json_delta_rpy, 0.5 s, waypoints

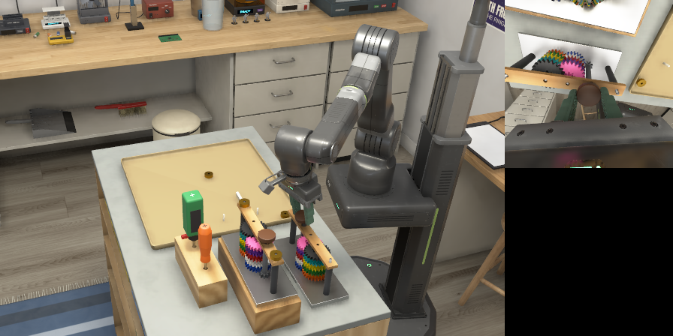R 357 422 149, -19 -10 -98, 49 -87 0, 38. Base. Camera 657 1629 1084, -12 -83 -55, -99 12 3

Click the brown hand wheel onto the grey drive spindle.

{"arm": {"position": {"x": -3.1, "y": -2.1, "z": -2.1}, "grip": 0.00}, "base": {"forward": 0.0, "left": 0.1, "turn_left": 0.0}}
